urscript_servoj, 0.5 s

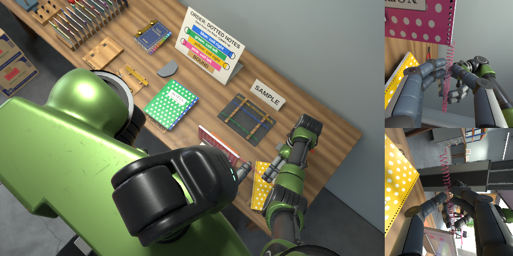R joints -14 25 50 6 -108 -165, 385 -102 167, -96 0 -28, -28 5 96, 8, tips 0 -13 145, 12 12 146, -12 12 146. L joints -76 -6 56 -123 -100 -49, 370 -19 165, 99 -2 -14, 14 1 99, 9, tips 0 12 145, 12 -13 146, -12 -13 146. Torso joints 826. Base. Camera 31 -53 1336, 26 23 -94, 65 -76 -1
servoj([-0.2403, 0.4363, 0.8675, 0.1078, -1.8853, -2.8728]) # right
rq_move(239) # right
set_thumb([0.000, -0.013, 0.145]) # right
set_index([0.012, 0.012, 0.146]) # right
set_middle([-0.012, 0.012, 0.146]) # right
servoj([-1.3333, -0.0970, 0.9839, -2.1542, -1.7451, -0.8504]) # left
rq_move(238) # left
set_thumb([0.000, 0.012, 0.145]) # left
set_index([0.012, -0.013, 0.146]) # left
set_middle([-0.012, -0.013, 0.146]) # left
set_torso([0.826])
set_base([0.000, 0.000, 0.0000])

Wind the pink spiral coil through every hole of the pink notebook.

rq_move(233) # right
set_thumb([0.000, -0.015, 0.145]) # right
set_index([0.012, 0.014, 0.146]) # right
set_middle([-0.012, 0.015, 0.146]) # right
servoj([-1.3334, -0.0965, 0.9821, -2.1534, -1.7451, -0.8495]) # left
rq_move(255) # left
set_thumb([0.000, 0.003, 0.141]) # left
set_index([0.012, -0.007, 0.144]) # left
set_middle([-0.012, -0.007, 0.144]) # left
